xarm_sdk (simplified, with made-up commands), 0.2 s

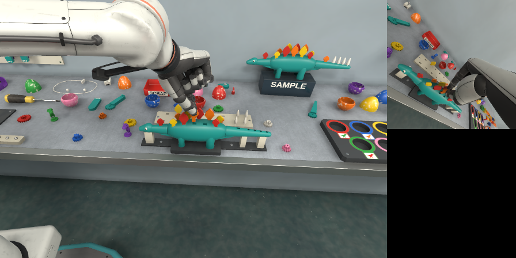R 311 -524 153, 0 -35 -94, 97 -23 9, 0, tips 22 57 176, 24 75 178, 9 64 89, -14 60 80, -31 60 72. Base. Camera -174 -465 491, 75 -10 -65, -12 -99 1
arm.set_servo_cartesian([310.7, -523.8, 152.9, 174.5, 19.7, 74.8])
arm.set_gripper_position(0)
arm.move_thumb(21.5, 56.9, 175.8)
arm.move_index(23.6, 75.4, 178.1)
arm.move_middle(9.1, 63.8, 89.2)
arm.move_ring(-14.1, 60.2, 79.5)
arm.move_little(-31.3, 59.8, 72.1)
base.move(0.0, 0.0, 0.0)

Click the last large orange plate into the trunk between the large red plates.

arm.set_servo_cartesian([311.1, -523.7, 150.2, 174.9, 19.6, 74.9])
arm.move_thumb(27.5, 101.7, 152.2)
arm.move_index(32.2, 31.0, 151.8)
arm.move_middle(9.1, 63.7, 88.9)
arm.move_ring(-14.3, 60.5, 79.1)
arm.move_little(-30.8, 59.8, 72.1)
base.move(0.0, 0.1, 0.0)
